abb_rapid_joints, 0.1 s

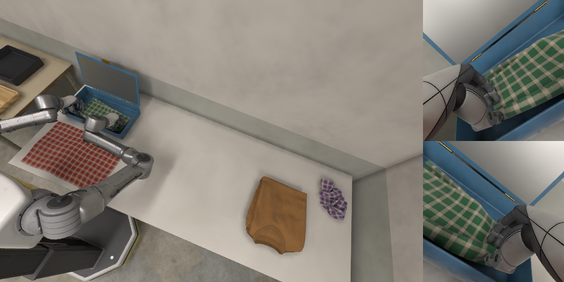R joints 51 20 -74 99 15 -86 87, 615 47 843, 4 0 -100, 100 0 4, 22, tips 15 31 134, 25 69 135, 7 69 135, -11 70 131. L joints 20 49 -38 113 20 -69 53, 616 299 843, 4 0 -100, -100 0 -4, 19, tips 16 -33 134, 25 -68 135, 6 -68 135, -11 -69 131. Torso joints 757. Base. Camera 142 -617 1982, 48 6 -87, 36 -92 14
T_ROB_R: MoveAbsJ [51.5,19.9,-74.2,99.0,14.5,-86.4,87.2], vmax, fine, tool0;
T_ROB_R: g_MoveTo 21.8;
T_ROB_R: Set_thumb [15.4,31.4,134.1];
T_ROB_R: Set_index [24.9,69.4,135.0];
T_ROB_R: Set_middle [6.9,69.5,135.1];
T_ROB_R: Set_ring [-11.1,70.4,131.2];
T_ROB_L: MoveAbsJ [20.4,49.0,-38.2,113.4,20.3,-68.6,53.1], vmax, fine, tool0;
T_ROB_L: g_MoveTo 19.2;
T_ROB_L: Set_thumb [15.6,-32.8,134.5];
T_ROB_L: Set_index [24.9,-68.2,135.3];
T_ROB_L: Set_middle [6.3,-68.2,135.1];
T_ROB_L: Set_ring [-11.2,-68.7,131.5];
Set_torso [756.8];
Set_base [0.0,0.0,0.0];

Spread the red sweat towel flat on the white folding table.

T_ROB_R: MoveAbsJ [52.1,20.2,-73.3,100.7,15.4,-88.1,86.7], vmax, fine, tool0;
T_ROB_R: g_MoveTo 25.2;
T_ROB_R: Set_thumb [15.2,30.8,134.1];
T_ROB_R: Set_index [24.9,71.7,135.0];
T_ROB_R: Set_middle [6.9,71.8,135.1];
T_ROB_R: Set_ring [-11.1,71.0,131.2];
T_ROB_L: MoveAbsJ [21.0,49.8,-37.5,115.1,21.6,-70.2,53.2], vmax, fine, tool0;
T_ROB_L: g_MoveTo 24.4;
T_ROB_L: Set_thumb [15.3,-31.2,134.5];
T_ROB_L: Set_index [24.9,-70.5,135.4];
T_ROB_L: Set_middle [6.3,-70.5,135.1];
T_ROB_L: Set_ring [-11.2,-71.1,131.5];
Set_base [-0.1,-0.1,0.0];
